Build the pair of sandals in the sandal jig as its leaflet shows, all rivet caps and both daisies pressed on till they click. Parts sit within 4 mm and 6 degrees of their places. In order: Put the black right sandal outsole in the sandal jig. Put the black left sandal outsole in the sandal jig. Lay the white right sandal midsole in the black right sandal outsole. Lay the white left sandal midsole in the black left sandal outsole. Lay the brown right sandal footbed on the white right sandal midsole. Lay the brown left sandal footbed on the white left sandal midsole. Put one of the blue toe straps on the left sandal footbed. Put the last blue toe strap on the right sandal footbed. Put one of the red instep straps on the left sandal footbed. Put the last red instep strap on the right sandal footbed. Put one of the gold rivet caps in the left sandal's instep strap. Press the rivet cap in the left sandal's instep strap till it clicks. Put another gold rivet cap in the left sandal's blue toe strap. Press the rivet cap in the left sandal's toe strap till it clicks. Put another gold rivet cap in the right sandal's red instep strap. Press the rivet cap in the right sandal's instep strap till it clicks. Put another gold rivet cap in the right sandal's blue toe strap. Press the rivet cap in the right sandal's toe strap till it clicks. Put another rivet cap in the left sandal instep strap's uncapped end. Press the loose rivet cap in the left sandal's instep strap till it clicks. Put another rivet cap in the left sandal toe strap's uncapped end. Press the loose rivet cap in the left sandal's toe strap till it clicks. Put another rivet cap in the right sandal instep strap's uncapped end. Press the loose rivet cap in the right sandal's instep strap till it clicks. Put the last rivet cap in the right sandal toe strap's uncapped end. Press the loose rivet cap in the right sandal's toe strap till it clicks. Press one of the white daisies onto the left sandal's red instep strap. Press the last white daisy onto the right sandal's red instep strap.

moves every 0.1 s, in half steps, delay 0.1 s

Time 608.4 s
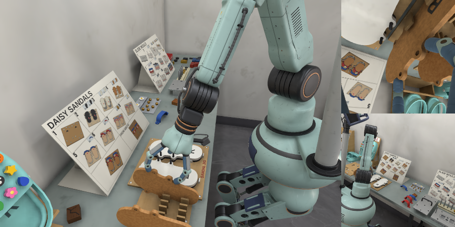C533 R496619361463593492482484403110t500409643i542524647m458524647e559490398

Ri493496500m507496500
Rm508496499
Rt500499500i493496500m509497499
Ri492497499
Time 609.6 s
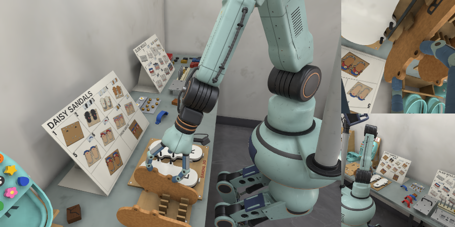C533 R496618361463593492482484403103t500408643i536522647m460520647e559490398

R502444501
R505442510501500498500
R519456540505500494500
R535476573506500490500
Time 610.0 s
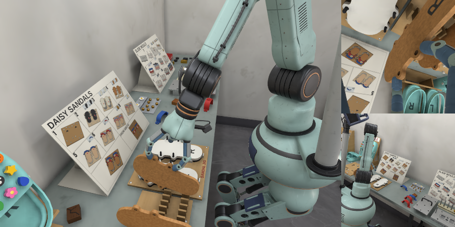C533 R497607363464593493482485403103t500408643i536523647m460520647e566486403

R544492590508500488500
R544500596509500487500
R542504599509500487500
R540506600510500485500
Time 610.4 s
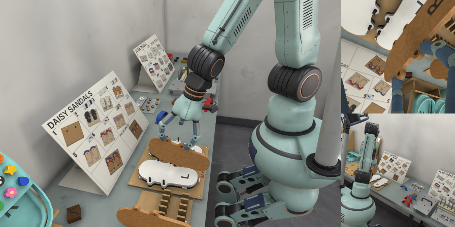C533 R507605383473596497481492402103t500408643i536523647m460520647e576482411

R536506602510502485500
R528504603512502486500
R519504606512500486500
R511506607510500485500
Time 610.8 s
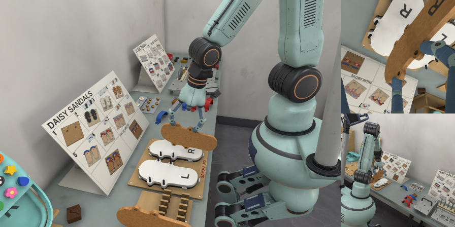C533 R515606405483598504480500402103t500408643i536523647m460520647e583480415

R503506610512500486500
R497506614512500486500
R491506611512502486500
R487508610512502486500
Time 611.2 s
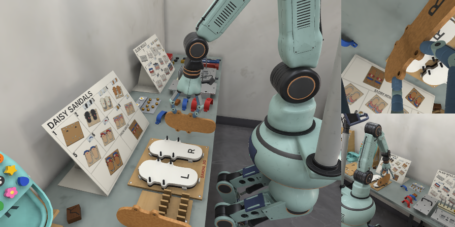C533 R516607429493599509481508402103t500408643i536523647m460520647e580481416

R487514605512500486500
R487522597510500488500
R490536573508500491500
R493550544
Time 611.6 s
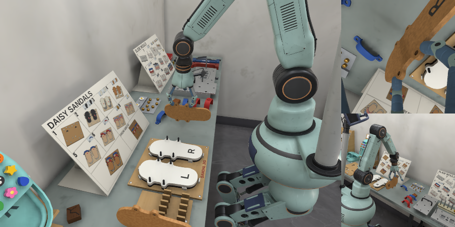C533 R514611451502599515482515403103t500408643i536523647m460520647e570485421

R494548513
R495540488499500502500
R492536469493500502500
R490534460490500502500
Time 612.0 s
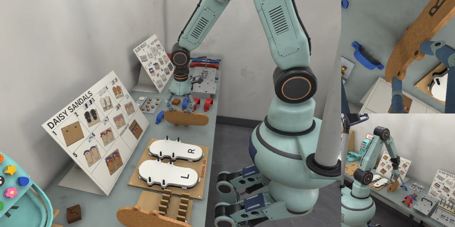C533 R513621452503599514482514403103t500408643i536523647m461520647e561489425

R490538460489500504500
R490540462487500502500
R493546468487500502500
R494550474489500504500
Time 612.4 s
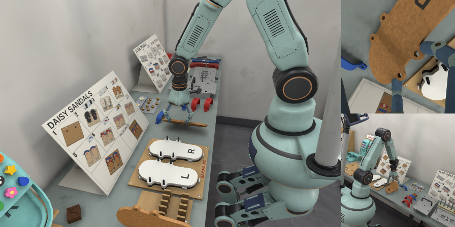C533 R510629443502600506482506402103t500408643i536523647m460520647e555493425

R495550478490500502500
R496548483493500502500
R498538490496500502500
R500526497496500502500
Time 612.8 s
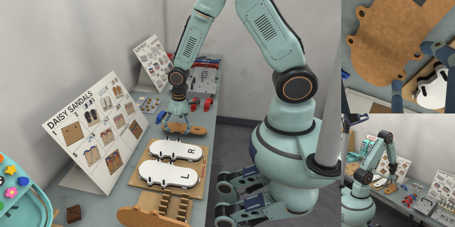C533 R509640439500600500482500402103t500408643i536523647m460520647e546499427

R500522500496500502500
R500520500496500502500
R500512500
hold
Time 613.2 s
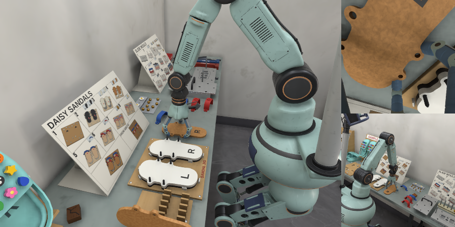C533 R509645439499600497482497402103t500408643i536523647m460520647e543502429

hold
Rt500512504i500498499m502502500
Rt500515504
Rm502502500
Rt500513501i500499500
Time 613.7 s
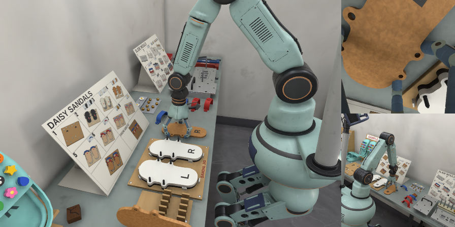C533 R509645439499600497482497402098t500417646i537522647m460521647e542503429

Rt500514500m501501500
Rt500511500i495498499m505498499
Rt500510501i489494498m511493498
Rt500510502i486492497m514490497
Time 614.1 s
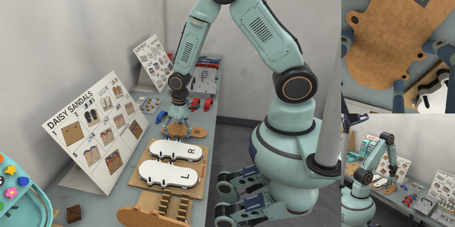C533 R509645439499600497482497402093t500428646i539523647m460524647e543503429

Rm513491497
Rt500509502i489494498m511493498
Ri489495498m511494498
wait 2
R498494499
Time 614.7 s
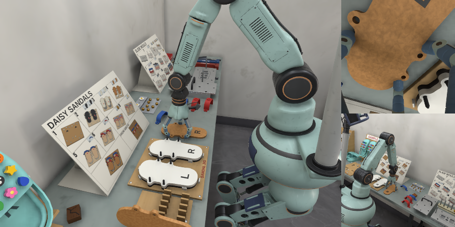C533 R509645439499600497482497402091t500429646i537523647m461523647e542503429

R500488497i488496498m512495498
R501482498
R501476498
R496458489
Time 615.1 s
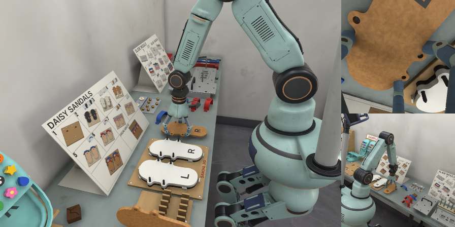C533 R509641438499600497482497402091t500429646i537524647m460524647e545500428

R491440471498502499500
R484442444
R479456424501502498500
R475472413501504498500
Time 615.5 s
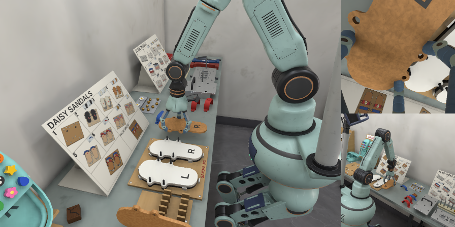C533 R507631429499600497481497402092t500429646i537524647m460524647e551495423

R473484406501504498500i488496497m513495498
R475494407501504498500
R478502412
R484514439500502500500
